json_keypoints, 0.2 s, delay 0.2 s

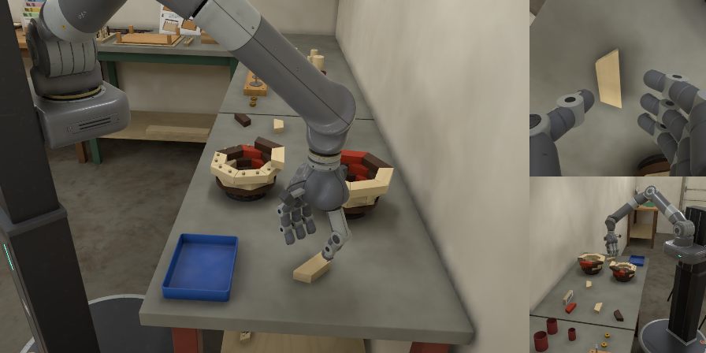R 294 -559 77, 0 1 -100, 7 100 1, 56, tips 0 -41 176, 30 38 178, 0 38 178, -30 38 178. Base. Camera -254 -986 610, 60 63 -49, 74 -67 3
{"arm": {"points": [294.0, -560.7, 196.8, 291.3, -597.0, 76.4, 296.7, -521.5, 77.2], "thumb": [0.0, -40.8, 176.1], "index": [30.3, 38.1, 178.0], "middle": [0.0, 38.1, 178.1], "ring": [-30.3, 38.5, 178.0]}, "base": [0.0, 0.0, 0.000]}

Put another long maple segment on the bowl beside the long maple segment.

{"arm": {"points": [288.0, -570.8, 190.7, 289.2, -608.7, 70.7, 286.8, -533.0, 70.7], "thumb": [0.0, -40.7, 176.2], "index": [30.3, 38.3, 178.0], "middle": [0.0, 38.1, 178.0], "ring": [-30.3, 38.6, 177.9]}}
